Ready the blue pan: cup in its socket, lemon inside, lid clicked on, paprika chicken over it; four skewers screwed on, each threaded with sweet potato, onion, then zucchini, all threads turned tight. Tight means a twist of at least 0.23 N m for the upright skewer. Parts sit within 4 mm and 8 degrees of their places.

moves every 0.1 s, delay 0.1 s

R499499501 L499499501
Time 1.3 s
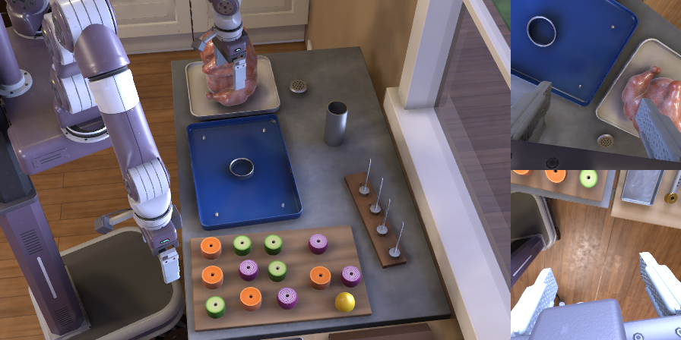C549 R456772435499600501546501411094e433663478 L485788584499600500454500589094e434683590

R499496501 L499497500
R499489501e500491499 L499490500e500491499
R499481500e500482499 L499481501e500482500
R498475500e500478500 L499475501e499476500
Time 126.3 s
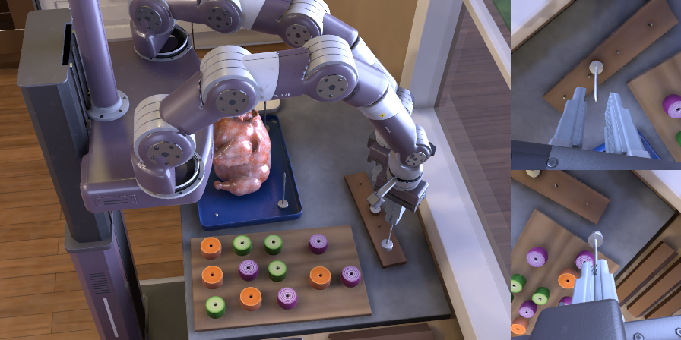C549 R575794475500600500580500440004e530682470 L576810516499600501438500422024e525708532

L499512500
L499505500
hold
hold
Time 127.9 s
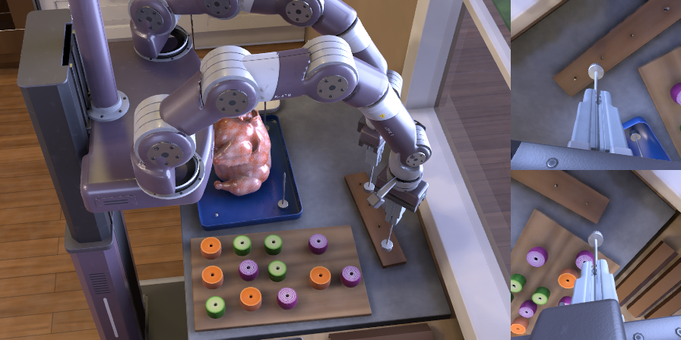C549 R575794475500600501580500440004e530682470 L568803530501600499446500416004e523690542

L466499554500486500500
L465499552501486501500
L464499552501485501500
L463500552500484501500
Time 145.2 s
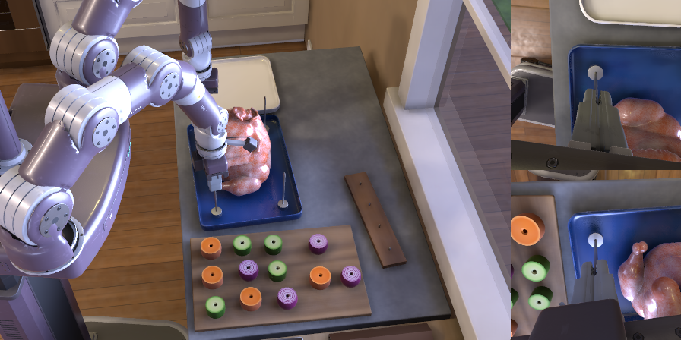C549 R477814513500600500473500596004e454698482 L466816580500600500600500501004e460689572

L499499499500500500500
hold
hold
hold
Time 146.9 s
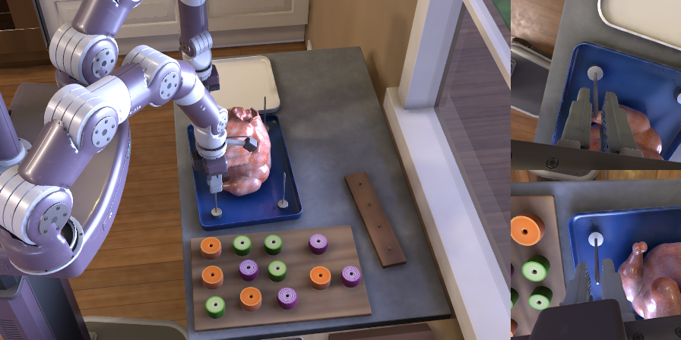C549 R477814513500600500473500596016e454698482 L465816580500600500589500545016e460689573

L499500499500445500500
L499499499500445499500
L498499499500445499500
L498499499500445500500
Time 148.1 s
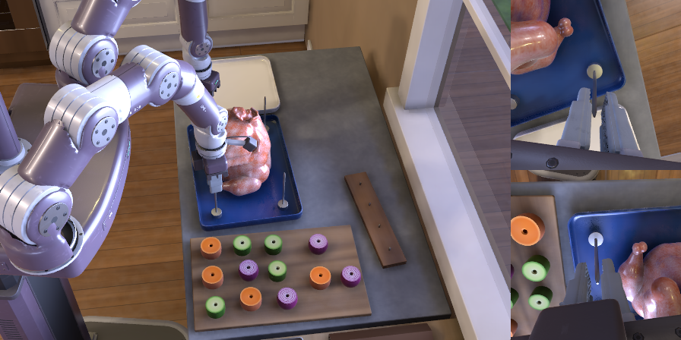C549 R477814513500600500473500596016e454698482 L466816581500600500402500519016e459689572

L498499499500446499500
L498500498500448499500
R499499500500501500500 L498500498500448499500
L499499499500447500500
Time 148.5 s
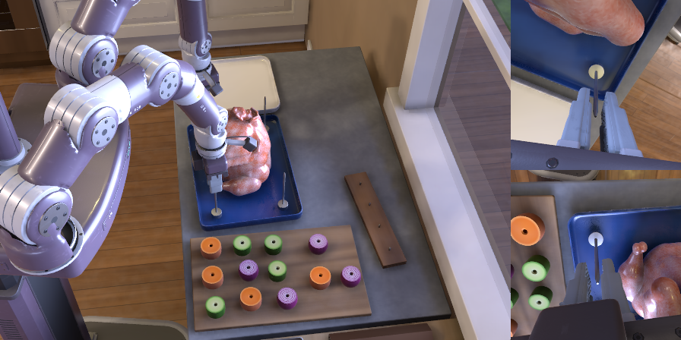C549 R477814513500600500473500596016e454698482 L465816580500600500418500443016e459689572

L499498500500446500500
L499499499500445500500
L499499499500445499500
L499499499500446499500
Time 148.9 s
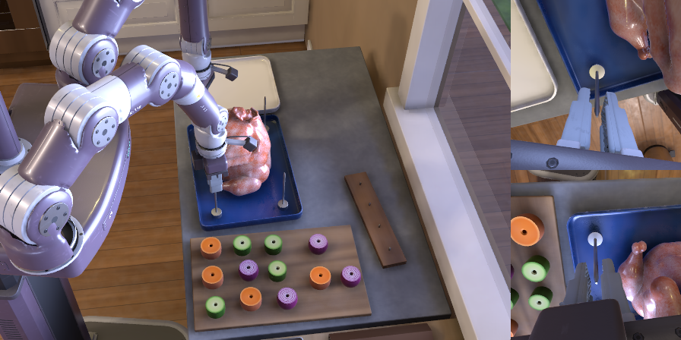C549 R477814514500600500473500596016e454698482 L465816580500600500485500401016e460689573

L499498499500455499500
L499499499500477500500
hold
hold
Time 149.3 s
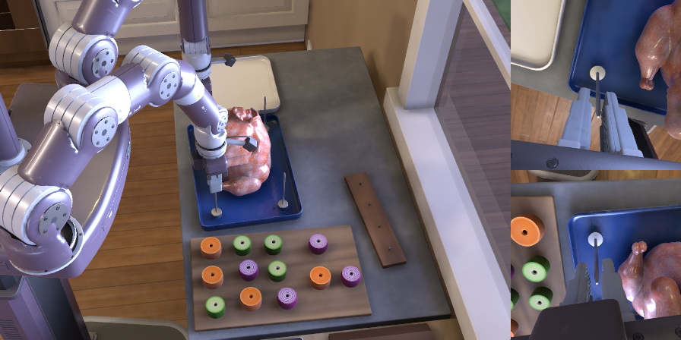C549 R477814513500600500473500596016e454698482 L465816581500600500526500404016e460689573

hold
R499499499500500500484 L499499498500501500485
hold
L499499499
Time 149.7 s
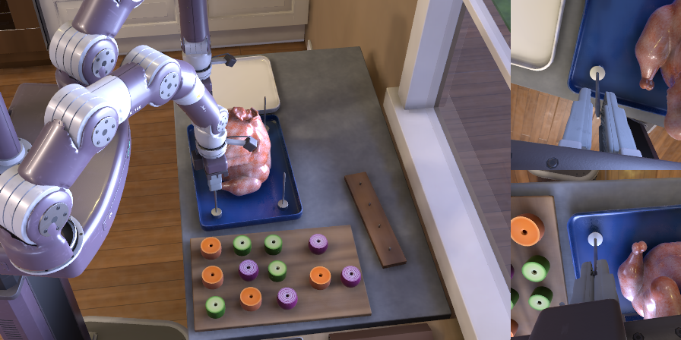C549 R477814513500600500473500596004e454698482 L465816580500600500525500403004e460689573

hold
R499499499500510500500 L499499500501510499500
R499499499500532500500 L499499499501532499500
R499499499500549500500 L499499499500549500500
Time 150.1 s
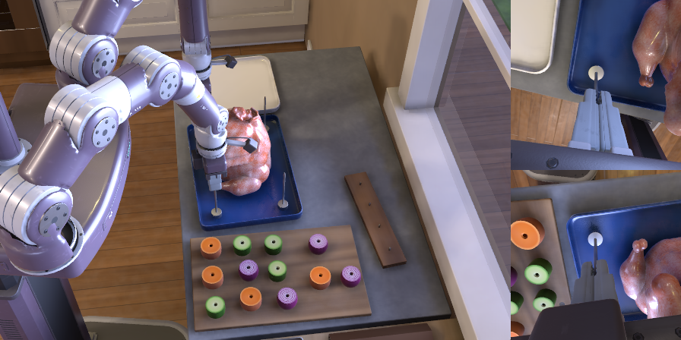C549 R477814513500600500494500600004e454698482 L465816580500600500505500400004e459689572

R499499499501555500500 L499499499500554501500
R499499500501555500500 L499499499501555500500
R499499500501555500500 L499499498501555500500
R500499500501556501500 L499499499501555500500
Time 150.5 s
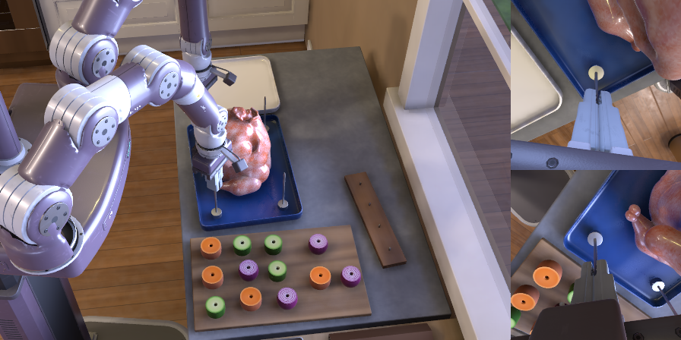C549 R477814513501600500569500573004e454698482 L466816580500600500430500428004e460689573

R500499500501556501500 L499499499500555500500
R500499500501555500500 L499499498500555500500
R501499500500555500500 L499499498500555500500
R501499500501555500500 L499499498500555500500
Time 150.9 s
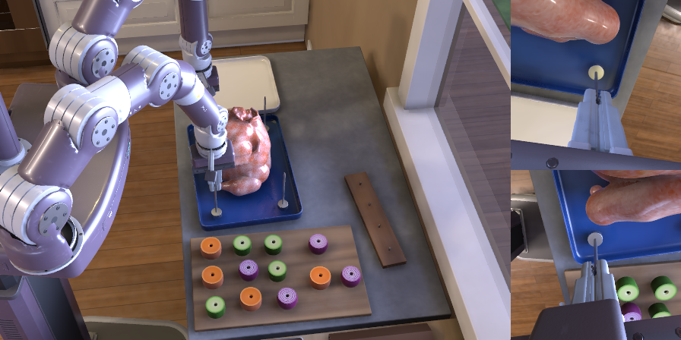C549 R477814513500600499600500499004e454698482 L466816580500600500400500503004e460689573

R501499500501556500500 L499499498501555500500
R502499500501556500500 L499499498501554500500
R502499499501556500500 L499499498500555500500
R502499499500555500500 L499499498500555501500
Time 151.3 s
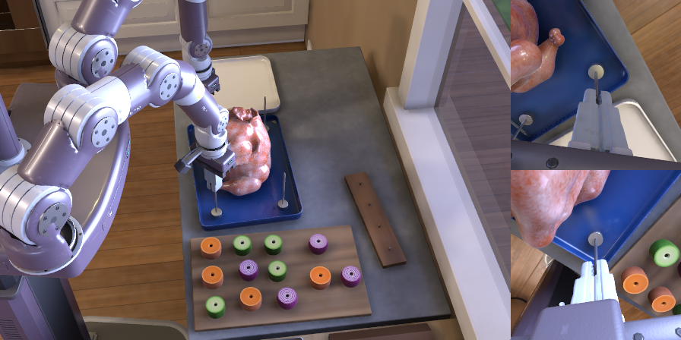C549 R477814513499600500567500426004e455698482 L466816580501600500434500575004e460689573

R502499499500556500500 L499499498501555501500
R502499498501555499500 L499499498501554500500
R502499498501555499500 L499499498500555501500
R502499498500556500500 L499499498501555501500
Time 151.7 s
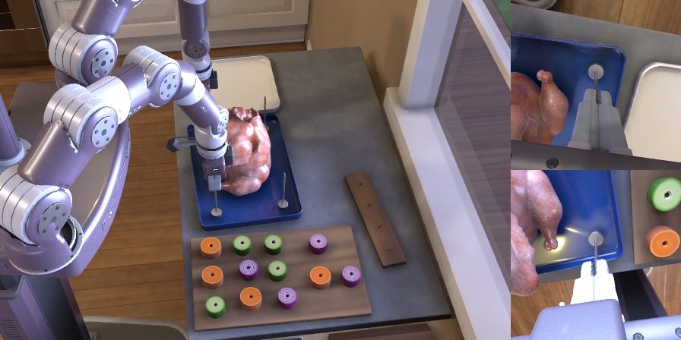C549 R477814513500600500491500400004e455698482 L466816580501600499511500599004e460689573

R502499497500556500500 L498499498501554501500
R501499497500556499500 L498499498501555501500
R501499497500555499500 L498499498501555500500
R500499497500556500500 L498499498501555500500
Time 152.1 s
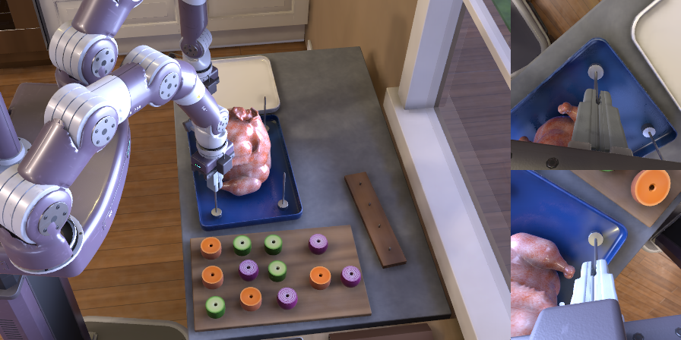C549 R477814513500600500421500439004e454698482 L466816580500600499580500560004e460689573

R500499497500556500500 L499499498501555500500
R500499497500545500500 L499499498501545500500
R500499497500524499500 L499499498501524500500
hold
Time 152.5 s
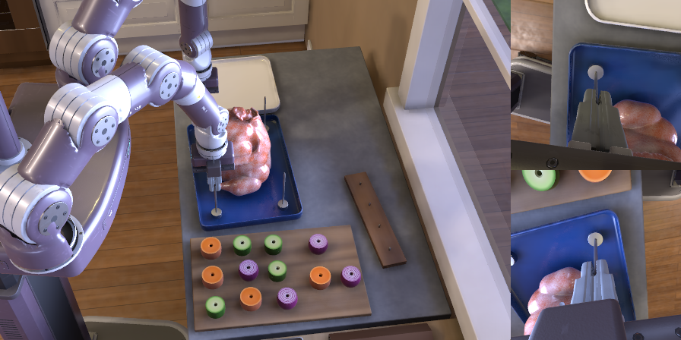C549 R477814513500600500400500496004e454698482 L466816580500600499600500502004e460689572

hold
hold
R499499499500500500500
hold
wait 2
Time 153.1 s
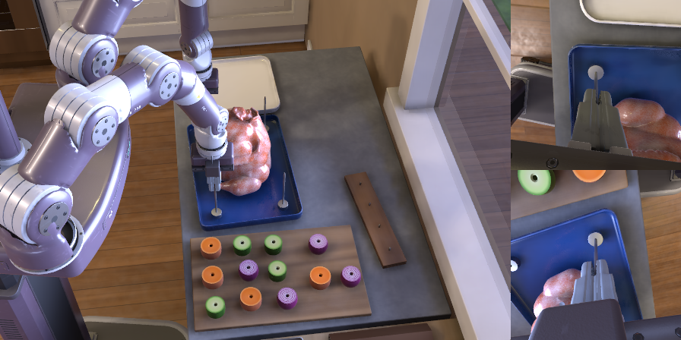C549 R477814513500600500400500497003e454698482 L466816580500600500600500501004e460689572

R499499498500500500513 L499499498500499499512
hold
hold
hold
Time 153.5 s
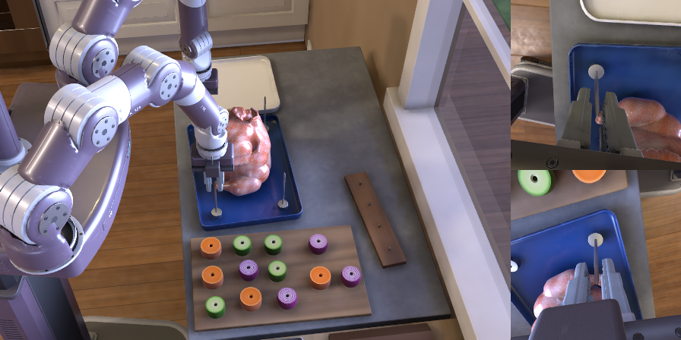C549 R477814513499600500400499497016e454698482 L466816579500600500600500501016e460689572

R499499500500493499500 L499499500500492500500
R500499500500472499500 L499499500500472500500
R500499500500453500500 L499499499501454500500
R500500499500446500500 L499499498501446500500
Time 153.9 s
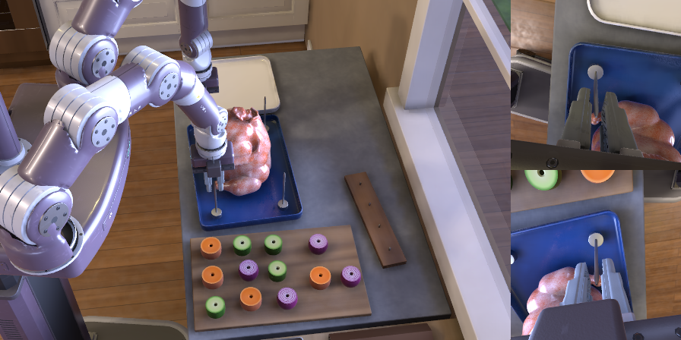C549 R477814513500600500404500470016e454698482 L466816580500600500596500528016e460689572

R499500499500445500500 L499499498500444499500
R499499499500445499500 L499499499500445499500
R499499500500444499500 L498499500500445499500
R499499500500444500500 L498499499499445499500
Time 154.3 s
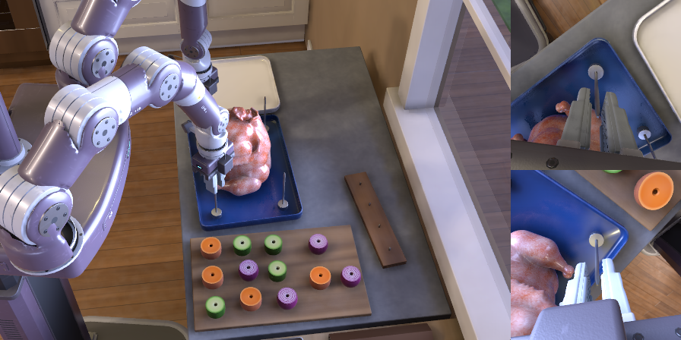C549 R477814513500600500457500410016e454698482 L466816580500600501543499590016e459689571

R499499500500445500500 L499499499499446499500
R499499499500445500500 L499499499500446500500
R499499499500445499500 L498499498500445500500
R499499499500444499500 L498499498500444499500
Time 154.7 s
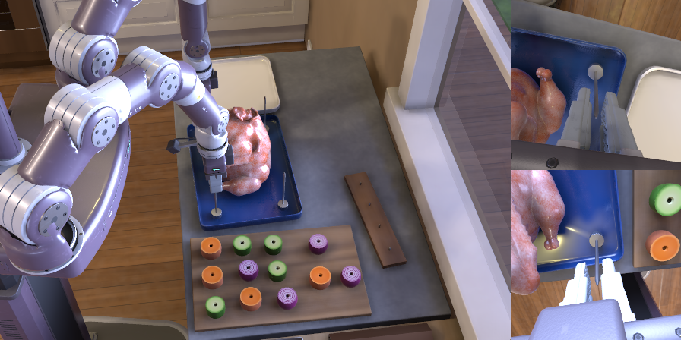C549 R477814514500600500536500407016e454698482 L466816580500600501464499593016e460689571

R499499499499444499500 L498499498500445499500
R499499499499444500500 L499499499500445499500
R499499499500445500500 L499500499500446499500
R499499499500447500500 L499500499499448499500
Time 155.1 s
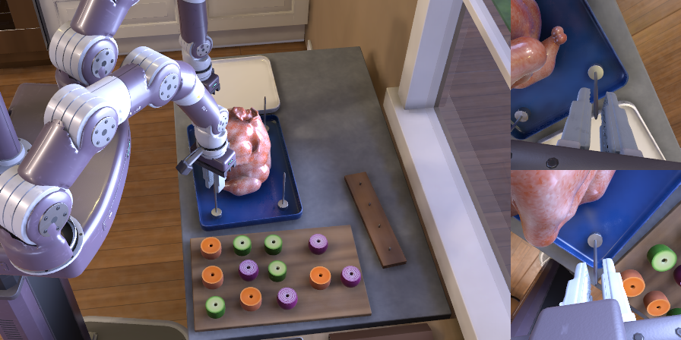C549 R477814514500600500593500464016e454698482 L466816580500600501407500536016e459689571

R499499499500449499500 L498499498499449499500
R499499499500447499500 L498499498500448499500
R498499499500446500500 L499499499500447500500
R499499498500445500500 L499499499500446500500
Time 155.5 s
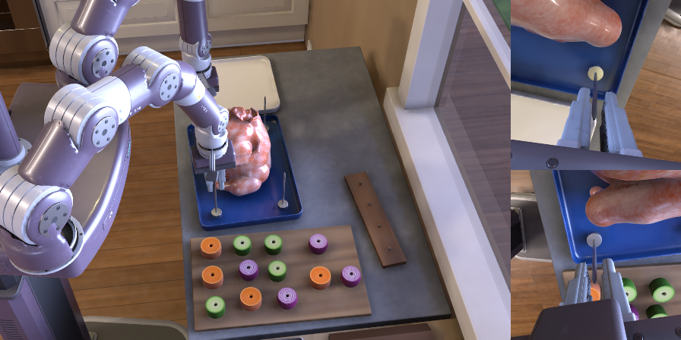C549 R477814514500600500591500541016e454698482 L465816580500600501408501460016e460689572

R500499499500445499500 L500499500500445499500
R499499499500445499500 L500499500500445499500
R498499499500445499500 L499498499500445499500
R499499498500445500500 L498498498500446499500
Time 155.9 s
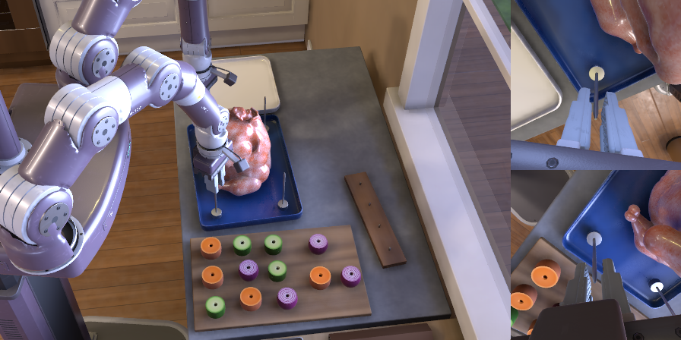C549 R477814513500600500533500595016e454698482 L466816580500600501468501405016e460689572

R500499499500448500500 L499499499500449499500
R500499499500467499500 L499499499500468500500
L499499499500489500500
hold
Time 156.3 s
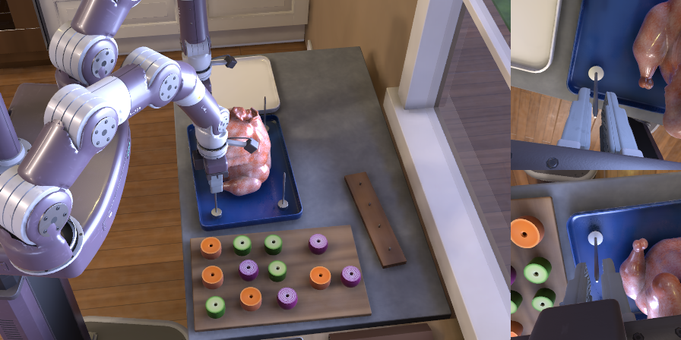C549 R477814513500600500473500596016e454698482 L466816580500600501526501403016e460689572

hold
hold
L499499499500500500500
R499500499500500500484 L499499499500500500484
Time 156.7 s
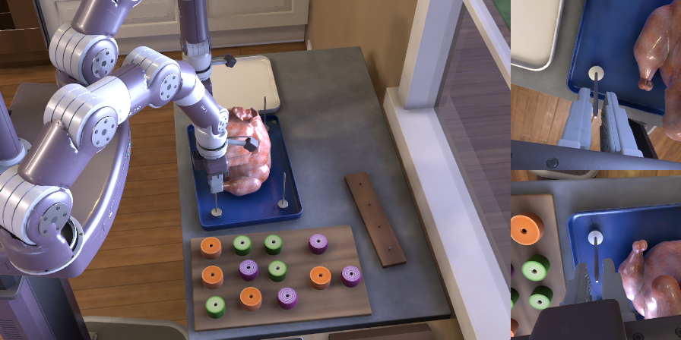C549 R477814513500600500474500596016e454698482 L466816580500600501526501403016e460689572

hold
R499499499
hold
R499499498500512501500 L499499499500512500500
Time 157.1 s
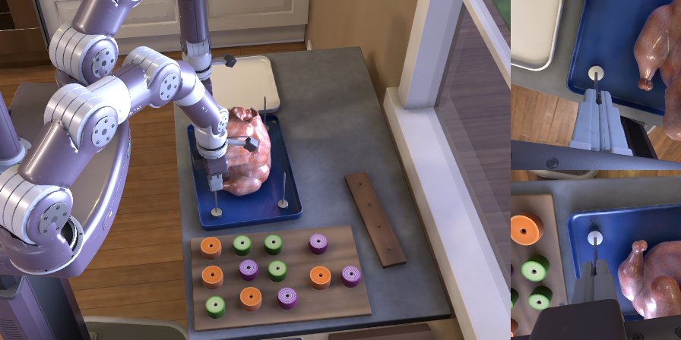C549 R477814514500600500474500596004e454698482 L466816580500600500526500403004e460689572

R499499498500534501500 L499499499500534500500
R499499498500550501500 L499499499500550500500
R499499499501556500500 L499499499501555500500
R498499499501555500500 L499499498501555500500
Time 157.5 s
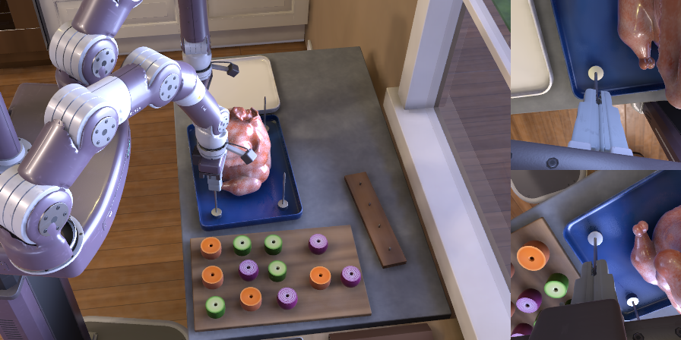C549 R477814513500600500536500593004e454698482 L466816580500600500463500407004e460689572

R498499499500555500500 L499499498501555500500
R499499500500556501500 L499499498500555500500
R499499500501556501500 L499499498500555500500
R499499500501555500500 L499499498501555500500
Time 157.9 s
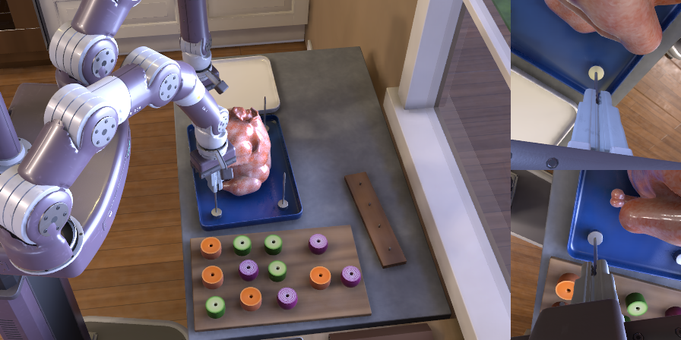C549 R477814513500600499593501537004e454698482 L466816580500600500407500464004e459689572

R499499500501554500500 L499499498501554500500
R499499500501554500500 L499499498500553500500
R499499501501555500500 L499499498500554500500
R499499501500555500500 L498499498500554500500
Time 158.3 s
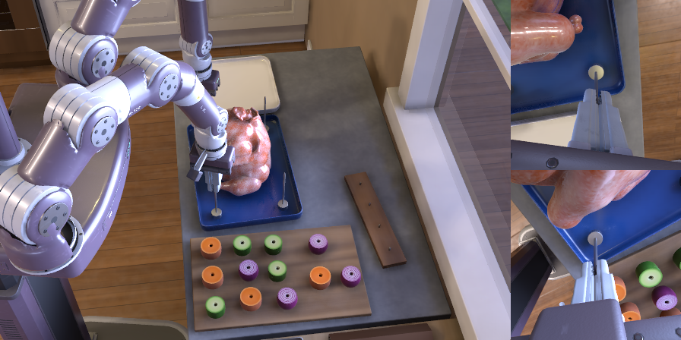C549 R477814513500600500591500459004e454698482 L466816580500600500409500542004e460689572

R500499501501556500500 L498499498500555500500
R500499501501556500500 L498499498500555500500
R500499501501556500500 L498499498500556500500
R500499500501555500500 L498499498501555501500
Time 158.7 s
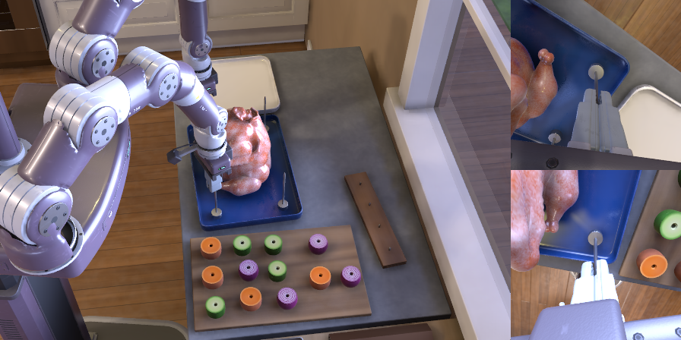C549 R476815513500600499532500405004e454698482 L466816580501600500470501595004e460689573

R500499500501556500500 L498499498501555501500
R500499500501556500500 L498499498500554500500
R500499500500556500500 L498499498500555501500
R500499500500556500500 L498499498501555501500
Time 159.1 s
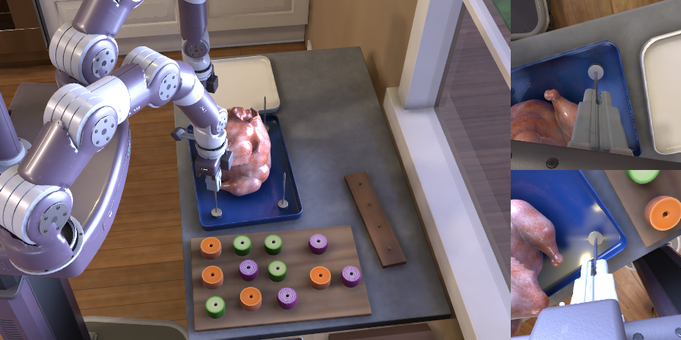C549 R476815514500600499452499412004e454698482 L466816580500600499549500587004e460689573

R500499499501556500500 L498499498501555500500
R500499499501555500500 L498499499501555500500
R500499499500556500500 L499499499501556500500
R499499499500546500500 L499499499501545500500
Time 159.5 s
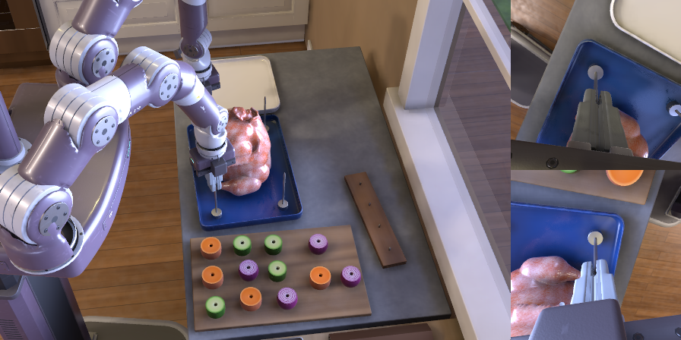C549 R477815514499600500403499476004e454699482 L466816580500600499597500522004e460689573

R499499499500524500500 L499499499501522500500
L499499499500506500500
hold
hold
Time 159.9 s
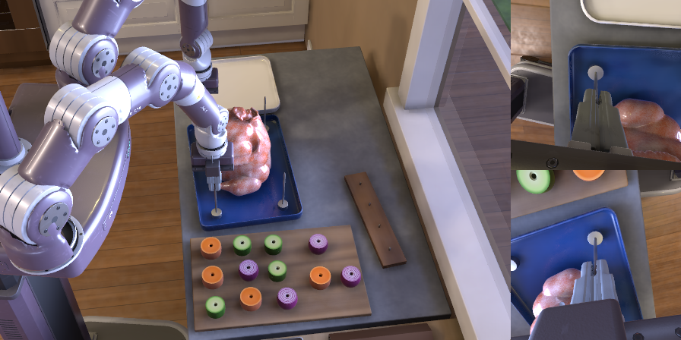C549 R477815514500600500400499497004e454699482 L466816580500600499600500502004e460689573

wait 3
L499499498
hold
hold
R499499499500500500512 L499499498500500500512
hold
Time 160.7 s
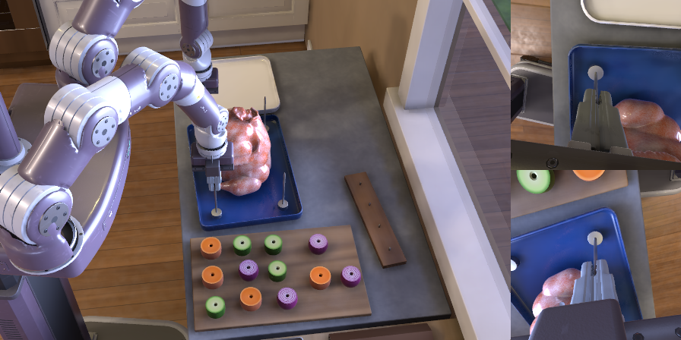C549 R477815514500600500400500497016e454699482 L466816580500600500600500503016e460689573

hold
hold
R499499499501489500500 L498499499500490499500
R499499499501468499500 L498499499501468499500
R499499499500452499500 L499499498501451500500
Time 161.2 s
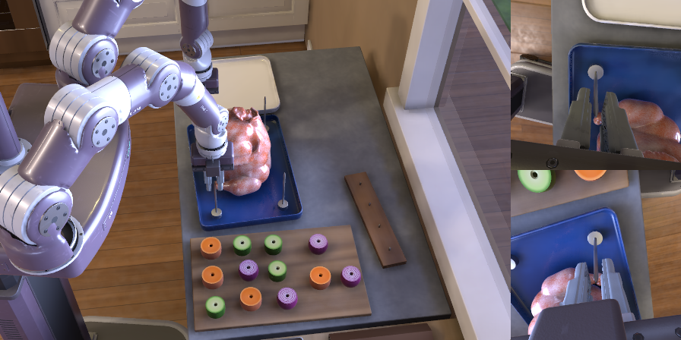C549 R477815514499600500401499485016e454699482 L466816580500600500599500514016e460689572

R499499498500445499500 L499499498500445500500
R499499498500444499500 L499499499500446499500
R499499499500445499500 L498500499500446499500
R499499499500445500500 L498499499500445499500
